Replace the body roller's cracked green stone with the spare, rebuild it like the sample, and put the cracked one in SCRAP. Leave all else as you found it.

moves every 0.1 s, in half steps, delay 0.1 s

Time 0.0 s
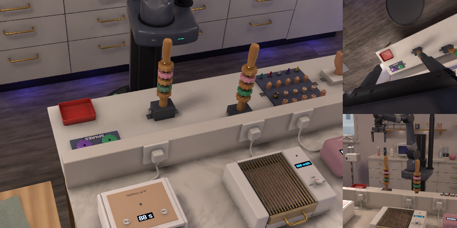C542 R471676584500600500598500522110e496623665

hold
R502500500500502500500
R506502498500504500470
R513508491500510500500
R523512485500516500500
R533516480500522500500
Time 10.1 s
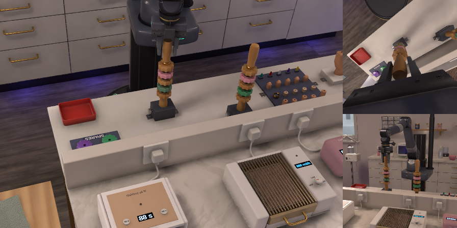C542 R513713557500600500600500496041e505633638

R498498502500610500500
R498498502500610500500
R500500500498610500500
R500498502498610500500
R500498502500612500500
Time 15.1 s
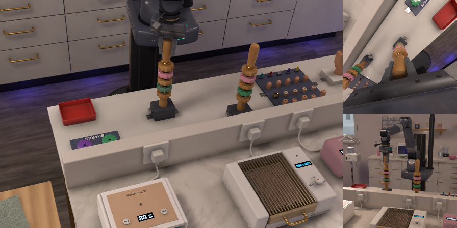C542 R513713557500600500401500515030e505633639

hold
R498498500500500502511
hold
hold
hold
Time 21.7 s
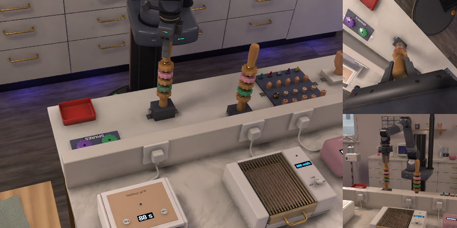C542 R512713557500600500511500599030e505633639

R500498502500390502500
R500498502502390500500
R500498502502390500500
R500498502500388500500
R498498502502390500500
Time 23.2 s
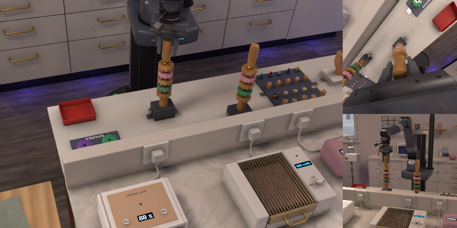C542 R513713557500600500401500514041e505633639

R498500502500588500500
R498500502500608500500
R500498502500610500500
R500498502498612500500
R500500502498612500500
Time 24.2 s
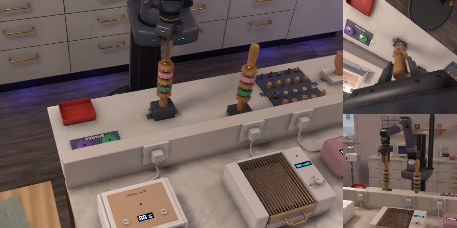C542 R512713557500600500545500589041e505633638

R500500502498610500500
R498498502498610500500
R498498502500610500500
R498498502500610500500
R500500502500610500500
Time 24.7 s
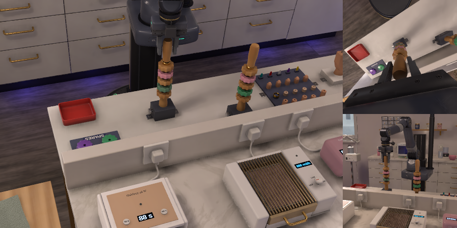C542 R512713557500600500600500505041e505633638

R500498502498610500500
R500498500498610500500
R498498502500610500500
R498500502500610500500
R498500502500612500500
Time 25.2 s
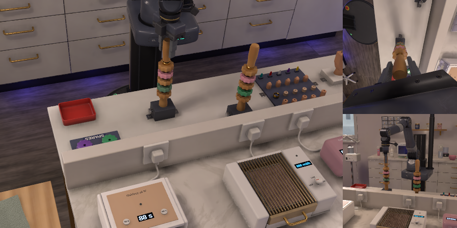C542 R512713557500600500555500417041e505633638

R500498502498612500500
R500498500498610500500
R500498502500610500500
R498500502500610500500
R498500502498610500500
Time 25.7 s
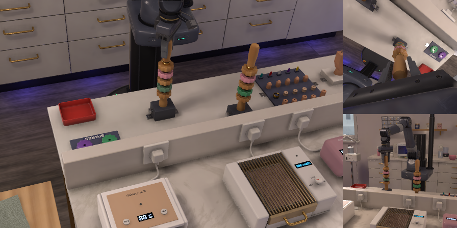C542 R513713557500600500456500410041e505633638

R498498502498612500500
R498498502500602500500
R500498500500562500500
R500500500500522500500
hold
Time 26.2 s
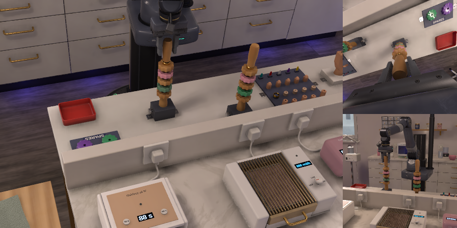C542 R513713557500600500405500470041e505633638

R498498502500500500460
hold
hold
hold
hold
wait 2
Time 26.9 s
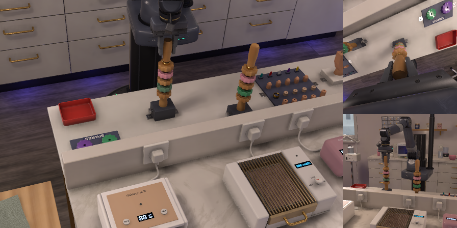C542 R513713557500600500404500471030e505633638

hold
R498500502500492500500
R498500502500452500500
R498500502500412500500
R498498502500394500500
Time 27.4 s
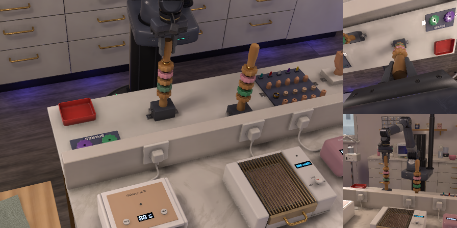C542 R513713557500600500415500448030e505633638

R498498502500392500500
R498498502500390500500
R498498502502388500500
R498498502502388500500
R498498502502390500500
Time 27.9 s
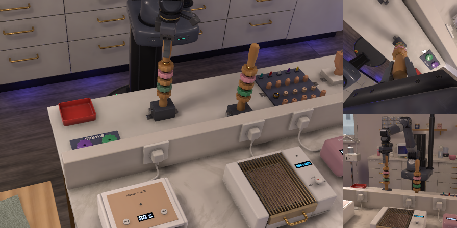C542 R513713557500600500501500400030e505633639

R498498502502390500500
R498498502502388500500
R498498502502390500500
R498498502502390500500
R498498502502390502500
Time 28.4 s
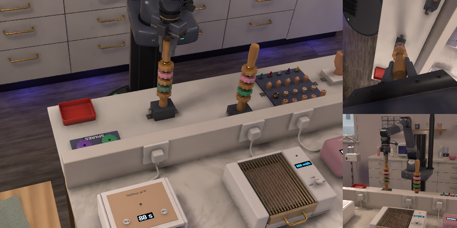C542 R513713557501600499587499451030e505633639

R498498502502390502500
R498498502502390502500
R498498502502388502500
R498498502502390502500
R498498502502390502500
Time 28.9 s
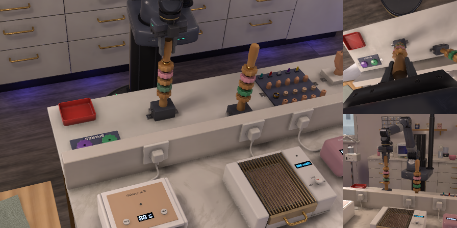C542 R513713557501600500586500550030e505633639

R498498502502388502500
R498498502500388502500
R498498502500390502500
R498498502500390502500
R498498502500390502500
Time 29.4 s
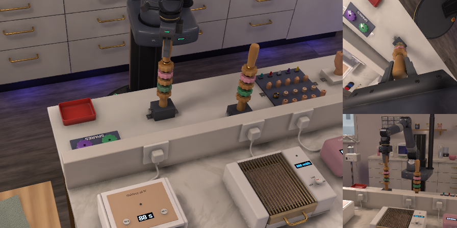C542 R513713557500600500500500600030e505633639

R498498502500390502500
R498498502500388502500
R498498502500388502500
R498498502500390502500
R498498502500396502500
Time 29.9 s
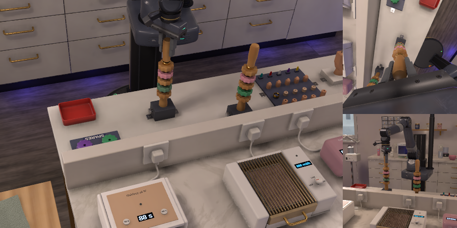C542 R513712557500600500414500551030e505633639

R498498502500434502500
hold
hold
hold
R498498502500500502511
hold
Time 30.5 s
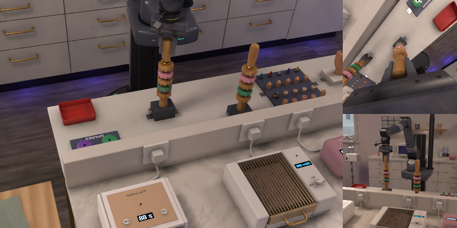C542 R513712557500600500401500513030e505633639

hold
R500498502500500500500
R500500502500524500500
R498500500500570500500
R498500500500600500500
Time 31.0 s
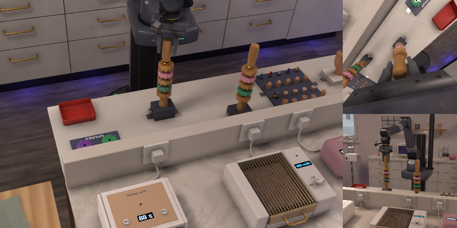C542 R513712557500600500402500520041e505633639

R498498502498608500500
R500498502498612500500
R500498502500612500500
R500500502500610500500
R498498502500610500500
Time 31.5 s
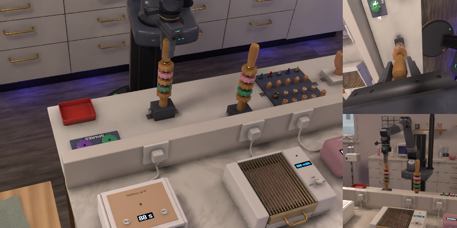C542 R513712557500600500464500593041e505633639

R498498502500610500500
R498498502500610500500
R500500500498612500500
R500498500498612500500
R500498502500612500500
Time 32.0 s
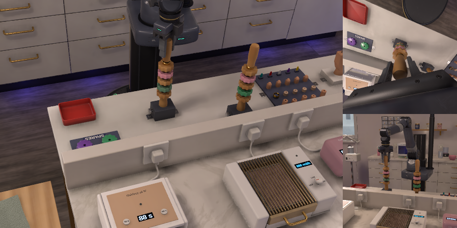C542 R512712557500600500562500578041e505633639

R498498502500610500500
R498500502500608500500
R498500502500610500500
R500500502500610500500
R500498502498612500500
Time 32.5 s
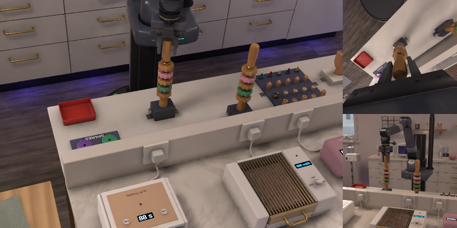C542 R512712557500600500599500485041e505633638

R500498502498612500500
R498498502500610500500
R498500500500610500500
R498500500498610500500
R500498502498610500500
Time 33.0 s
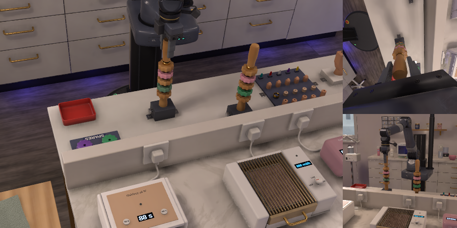C542 R512712557500600500536500407041e505633638

R500498502500610500500
R500498502500610500500
R498498502500610500500
R498498502498610500500
R498500502498610500500
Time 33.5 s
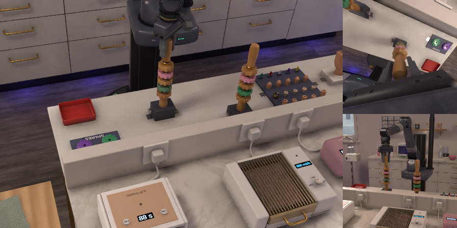C542 R513712557500600500438500422041e505633638

R500500502500586500500
R500498502500540500500
R500498500500510500500
R498498502
R498500502500500500460
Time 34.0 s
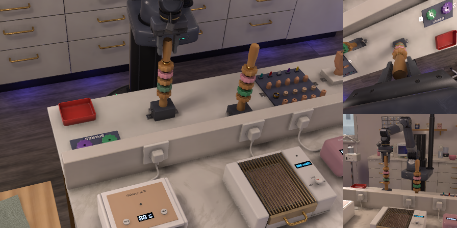C542 R513712557500600500404500471041e505633639

hold
hold
hold
hold
hold
R498498502500476500500
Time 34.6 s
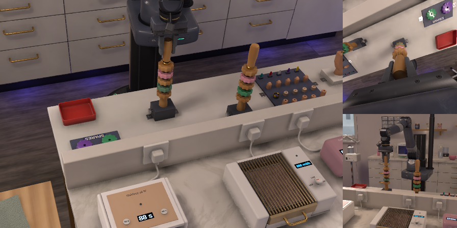C542 R513712557500600500404500471030e505633639

R498498502500432500500
R498498502500404500500
R498498502500396500500
R498498502500394500500
R498498502500394500500
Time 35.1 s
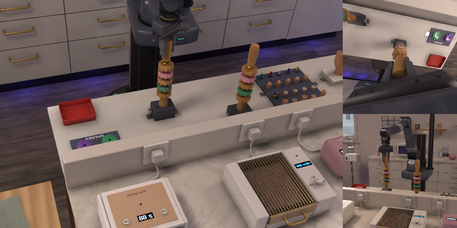C542 R513712557500600500440500420030e505633639

R498498502502394500500
R498498502502394500500
R498498502502394500500
R498498502502394500500
R498498502502394500500
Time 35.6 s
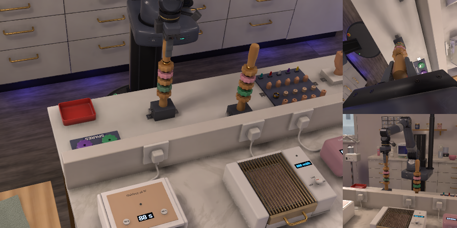C542 R513712557500600500535499406030e505633639

R498498502502392500500
R498498502502392502500
R498498502502396502500
R498498502502394502500
R498498502502394502500
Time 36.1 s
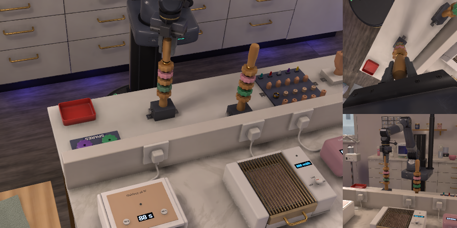C542 R513712557501600500598499479030e505633639

R498498502502394502500
R498498502502396502500
R498498502502394502500
R498498502500394502500
R498496502500418502500
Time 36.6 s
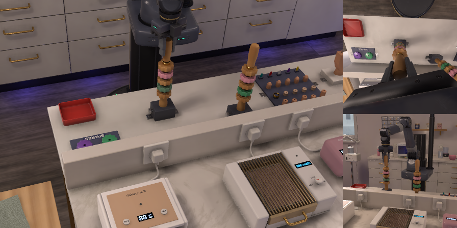C542 R513712557501600500570500571030e505633639

R498492502500462502500
R498488502500490500500
R498486500
R498490500
hold
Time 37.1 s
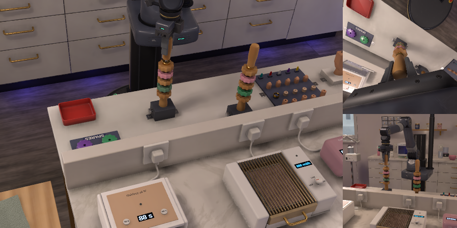C542 R512710557500600500539500592030e505632639

R500498502
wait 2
R500488502
R500478502
R504476502500506500500
R512482499500512500500
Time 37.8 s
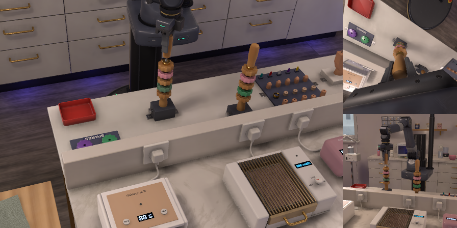C542 R513708557500600500539500592030e505632640

R522494497500518500500
R530506494500526500500
R536510494500532500500
R540510494500536500500
R542512493500538500500
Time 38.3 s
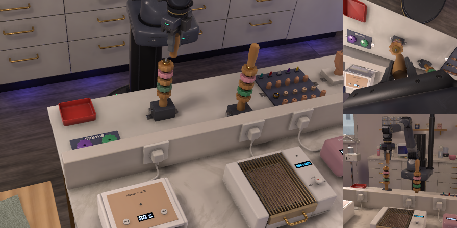C542 R519707556500600500557500582030e508633638

R542512493498536498500
R542510493498536498500
R540510494500538500500
R540512494500538500500
R540512494500536500500
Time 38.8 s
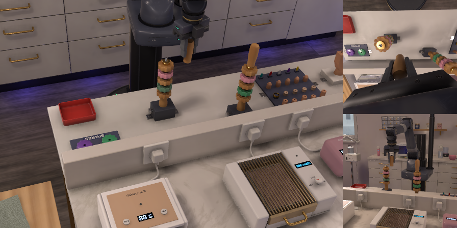C542 R531710553500600500583500556030e513636634

R536510494500534500500
R532508496500528498500
R522504499498520498500
R512500499498512500500
R504500502500506500500
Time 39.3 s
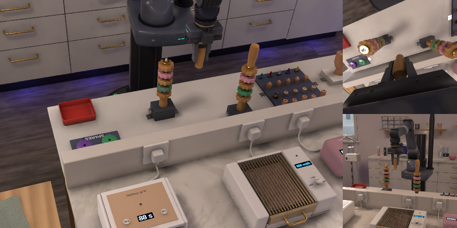C542 R540713552500600500595500531030e517639631

hold
hold
hold
hold
R498502502
R498512502e500516500
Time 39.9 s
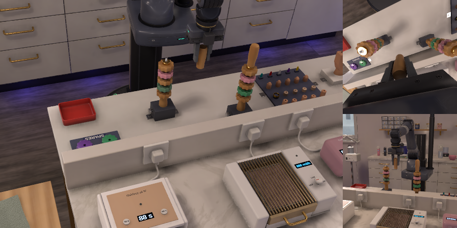C542 R541714552500600500596500528030e517639631

R498524500e500530500
R498532500e500538500
R498540502e500540500
R498548502e502542500
R500550502e502542498
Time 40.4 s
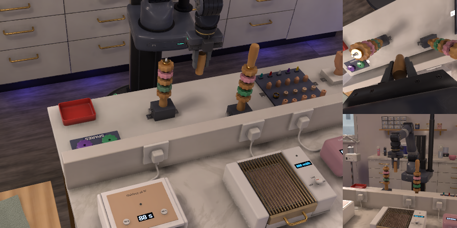C542 R541721551500600500596500529030e517647631

R500542502e500540500
R498536502e500540500
R498536502e500540500
R498538502e500540500
R498542502e500542500
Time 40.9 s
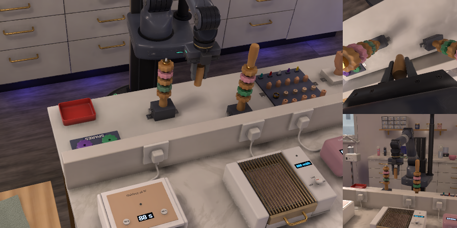C542 R541734552500600500596500529030e517658631

R498540502e500542500
R498538500e500542500
R500540500e500542500
R498538502e500542500
R498538502e500542500
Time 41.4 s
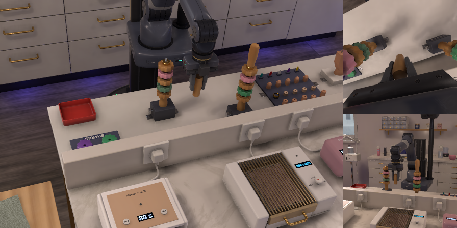C542 R541745551500600500596500529030e517669631

R498540502e500542500
R500540502e500542500
R500540502e500542500
R498538502e500542500
R498540502e500542500
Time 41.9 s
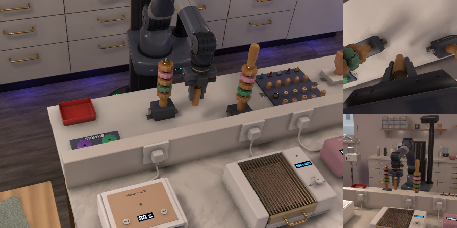C542 R541757552500600500596500529030e517681631

R498540502e500542500
R498536502e500542500
R498528500e500542502
R500518500e500528500
R500508502e500512500
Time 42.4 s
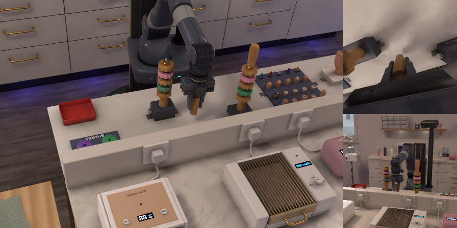C542 R541767551500600500596500529030e517692631

hold
R498500502
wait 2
R498508500
R498520500
R500526502
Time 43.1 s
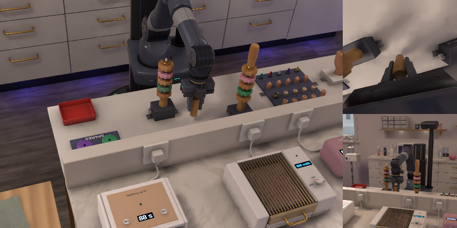C542 R541769551500600500596500529030e517694631

R500526502
R500520500
R498514500
R498506502
hold
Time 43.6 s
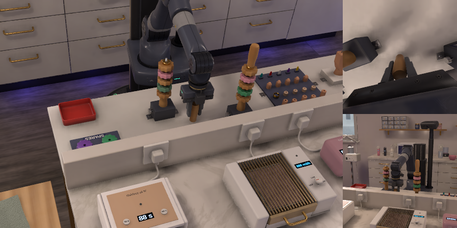C542 R541775551500600500596500529030e517695630

hold
R498500502500500500530
hold
hold
hold
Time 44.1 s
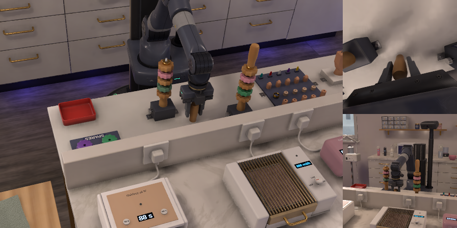C542 R541776552500600500596500528044e517695630

hold
hold
hold
R500494506496500500500
R499490514492500498514
R497480524484498495500
